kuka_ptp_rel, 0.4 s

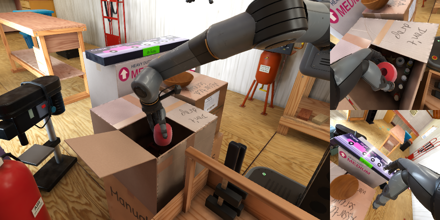R joints 107 33 -62 67 -108 91 -126, 602 72 1163, 0 0 -100, 100 0 0, 96, tips 17 -13 122, 29 106 124, 6 107 125, -18 107 121. L joints 33 98 -63 93 126 -51 -45, 418 499 753, -36 -1 -93, -75 59 28, 63, tips 17 -8 124, 27 -87 125, 6 -89 125, -16 -82 121. Torso joints 579. Camera 0 955 1200, 58 -64 -50, -73 -68 2

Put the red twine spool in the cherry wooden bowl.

L: PTP_REL {A1 3.69, A2 8.82, A3 5.36, A4 6.08, A5 2.72, A6 -7.59, A7 5.04}
L: GRIP(48.5)
